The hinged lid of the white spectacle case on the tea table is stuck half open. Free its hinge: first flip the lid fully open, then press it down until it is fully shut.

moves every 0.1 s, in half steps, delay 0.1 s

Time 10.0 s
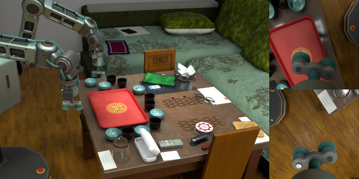C528 R444657505504600504600496495040e360598513 L458675612506599490405509528040e389585607

hold
R500504500 L500506500
R500518500e500518500 L500518500e500518500
R500536500e500536500 L500534500e498536501
R500548500e500544500 L500546500e500544500
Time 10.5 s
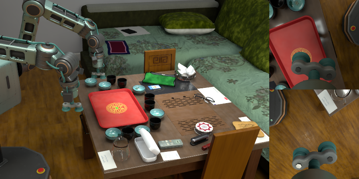C528 R444660505504600504600496495040e360599513 L458679613506599490405509528040e389587607

R500548500e502542499 L500550500e503544497
R500544500e502542499 L500546500e503542497
R500540500e500540500 L500540500e500540500
R500534500e498538501 L500534500e496538501
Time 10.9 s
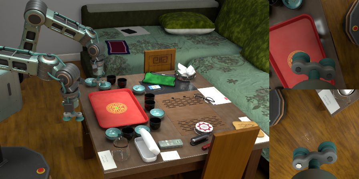C528 R445670505505600504600496495040e360609513 L458689613506599490405509528040e390597606

R498522501e498534501 L500522500e493532504
hold
hold
R499500498
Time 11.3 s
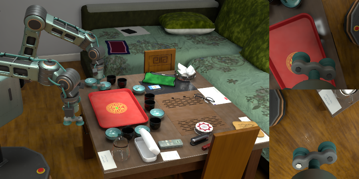C528 R444674505505600504600496495040e360616513 L458693612506599490405509528040e389603607

hold
hold
L508502485503522495500
L516504467506548489500
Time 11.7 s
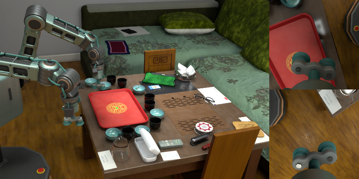C528 R444674505504600504600496495040e360615513 L458693612506599490405509528040e389603607

L523506453511568485500
L530506447514582482500
L532508443517588483500e503522458
L532510443518588481500e501510480
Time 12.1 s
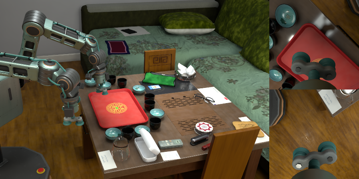C528 R444674505505600504600496495040e360615513 L464694602514599494437513577040e389607598

L533508444520588483500e503504495
L532508443524588485500e508502503
L532510443525586486500e511504504
L533508444525586486500e514508498
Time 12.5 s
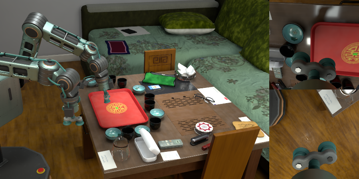C528 R444674505505600504600496495040e360615513 L472696589523597499500501600040e391608596

L533510444528588486500e518512490
L535510443532586488500e520514490
L535510443533584489500e525518489
L535512446535584491500e524522485
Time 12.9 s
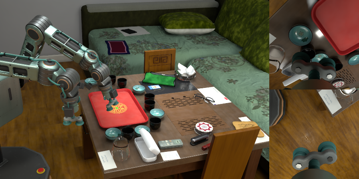C528 R444674505505600504600496495040e360615513 L479698576531595503560477577040e395611595

L533514447537584491500e524526479
L535514446539584493500e526530478
L536514447542582493500e526534472
L537514449543582494500e523538469
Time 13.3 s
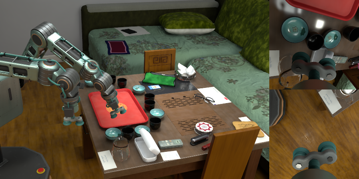C528 R444674505505600504600496495040e360615513 L487701564540591508590460517040e401617590

L537516449544582496500e522544465
L537518449547580496500e524548463
L540522452548578497500e525554465
L541524456548576497500e524558463
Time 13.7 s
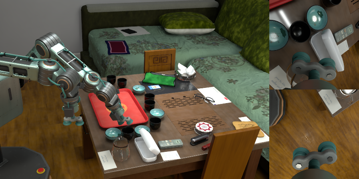C528 R444674505505600504600496495040e360615513 L495705552548587513578464449040e407626583

L541526462547572499500e519560464
L537528470545564500500e518558469
L529526482537552500500e513546475
L523522493528538499500e508532485
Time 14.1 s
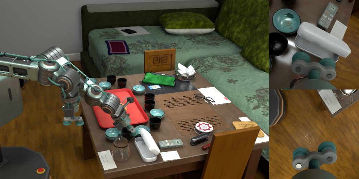C528 R444674505505600504600496495040e360615513 L504711544554582516541491409040e412640576

L513512499516520500500
L504502502504506499500
hold
L499500498
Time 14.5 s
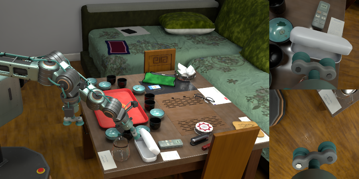C528 R444674505504600504600496495040e360615513 L506713544557581517529500404040e413644574

L500504500498500501500
L501522510493500514500
L502538517488502526500
L506542516487502530500
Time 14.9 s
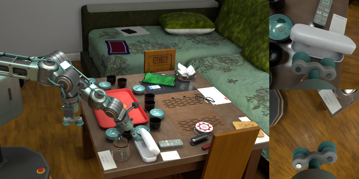C528 R444674505505600504600496495040e360615513 L506716545551585515529499404040e415644575

L509538508488500532500
L514528507491500526500
L518520508495500515500
L517508507498500507500
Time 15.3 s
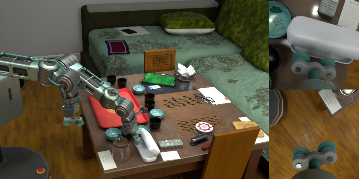C528 R444674505505600504600496495040e360615513 L509724547532594508529498404040e425650583

L515496505
L511484504
L507476502
L513470502
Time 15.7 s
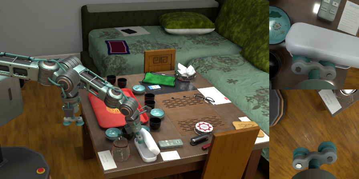C528 R444674505505600504600496495040e360615513 L511723548530595507529498404040e428654584

L518470505
L522478507
L522486507
L521492508
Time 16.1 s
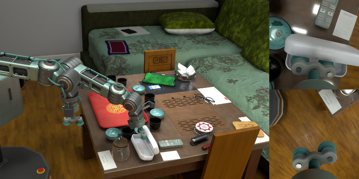C528 R444674505505600504600496495040e360615513 L516717549530595507529498404040e430655585

L519494507
L515500505
L512502505
L507506502500500497500
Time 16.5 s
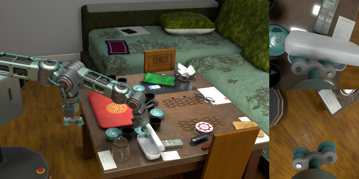C528 R444674505505600504600496495040e360615513 L519717551530595507529498404040e432660587

L500508500500500494500
L495510497502500490500
L490510495504500486500
L483514493504500486500
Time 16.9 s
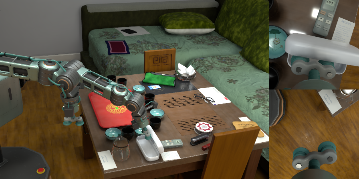C528 R444674505504600504600496495040e360615513 L519719550535593508529498404040e431659586

L482512495504500489500
L486508496
hold
hold
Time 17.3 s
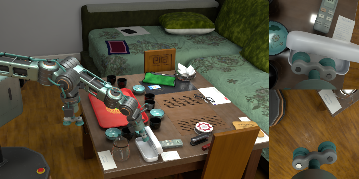C528 R444674505504600504600496495040e360615513 L516721550541591510528498404040e427654582

hold
L507526508505496493500
L512554514509492486500
L512562511506494489500
L511552506
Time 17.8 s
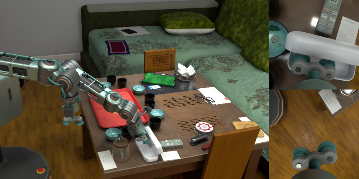C528 R444674505505600504600496495040e360615513 L518727551545588514531500405040e427658580

L515536508
L518524508
L515522505498500507500
L505526503495500515500
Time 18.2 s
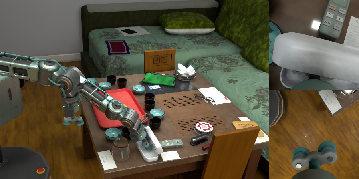C528 R444674505505600504600496495040e360615513 L521735552547587515532500405040e429666580

L486522496493500522500
L469514490491500526500
L465510488490500528500
L469508490488500529500
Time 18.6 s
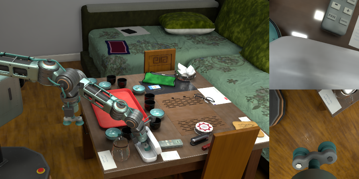C528 R444674505505600504600496495040e360615513 L519739552533594511532500405040e433671584

L482506495487502525500
L493504498486502518500
L500504500489502509500
L501498502
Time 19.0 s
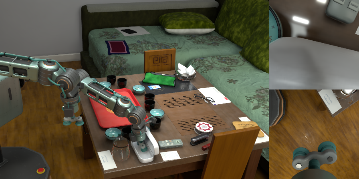C528 R444674505505600504600496495040e360615513 L515739550517599502531497405040e436672589

L496470498502500496500
L488438495504500489500
L481412490510500478500
L482404492516498470500
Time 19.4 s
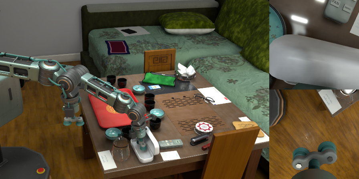C528 R445675505504600504600496495040e360615513 L514732550519598502531495405040e435664589

L496416493518498466500
L517434495518498466500
L539454505515498468500
L550474515512500471500e501522489
